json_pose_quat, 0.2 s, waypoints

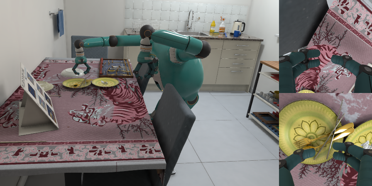R 650 -226 86, -6 3 -100, -98 -18 6, 35, tips 0 -29 129, 12 22 131, -12 23 131. L 401 498 289, 0 0 -100, 94 34 0, 21, tips 0 20 130, 12 -18 130, -12 -18 130. Base. Camera 805 1587 690, -31 -87 -38, -95 31 6
{"right": {"position": [0.650, -0.226, 0.086], "rotation": [0.007, 0.766, -0.642, -0.036], "gripper": 0.035, "thumb": [0.000, -0.029, 0.129], "index": [0.012, 0.022, 0.131], "middle": [-0.012, 0.023, 0.131]}, "left": {"position": [0.401, 0.498, 0.289], "rotation": [0.001, -0.574, -0.819, 0.002], "gripper": 0.021, "thumb": [0.000, 0.020, 0.130], "index": [0.012, -0.018, 0.130], "middle": [-0.012, -0.018, 0.130]}, "base": [0.000, 0.000, 0.000]}

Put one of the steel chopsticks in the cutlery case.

{"right": {"position": [0.632, -0.257, 0.065], "rotation": [0.081, 0.578, -0.812, -0.028], "gripper": 0.015, "thumb": [0.000, -0.021, 0.129], "index": [0.012, 0.015, 0.131], "middle": [-0.012, 0.014, 0.131]}, "left": {"position": [0.402, 0.497, 0.288], "gripper": 0.022, "thumb": [0.000, 0.021, 0.130], "index": [0.012, -0.018, 0.131], "middle": [-0.012, -0.019, 0.131]}}
